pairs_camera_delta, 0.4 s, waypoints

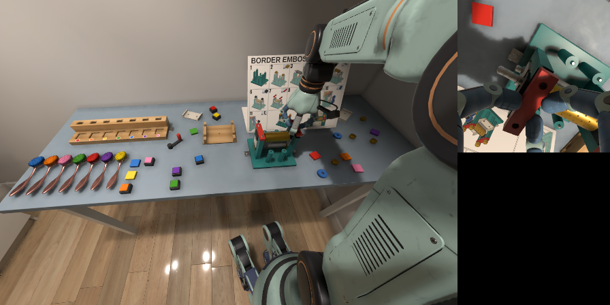R 226 -83 536, 2 63 78, -100 9 -4, 20, tips 0 -22 131, 14 9 132, -14 9 131. Base. Camera 507, 0 -60 -80

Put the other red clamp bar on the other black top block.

position x=+0 y=+5 z=+6 rotation rx=+0.0 ry=-1.4 rz=+1.0 grip=-15 thumb thumb_x=+0 thumb_y=+3 thumb_z=-1 index index_x=-1 index_y=-2 index_z=-1 middle middle_x=+0 middle_y=-3 middle_z=-1 | base forward=+0 left=+1 turn_left=+0.0
